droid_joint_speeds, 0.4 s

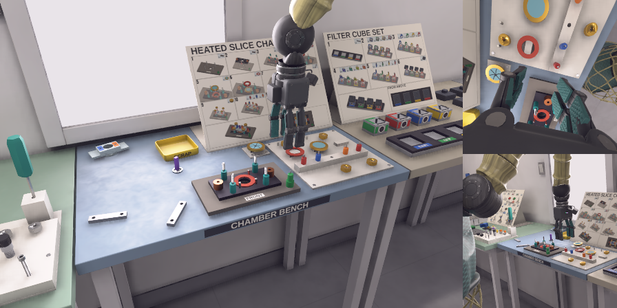R joints 151 30 -9 127 -52 -27 -24, 545 -412 88, 0 0 -100, -76 65 0, 60. Torso joints 603. Base. Camera 298 285 440, 44 -76 -48, -87 -49 -2

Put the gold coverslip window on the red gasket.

[0.21, 0.28, -0.41, -0.06, -0.08, -0.04, -0.34, 0.47, 0.003, 0.000, 0.000, 0.000]
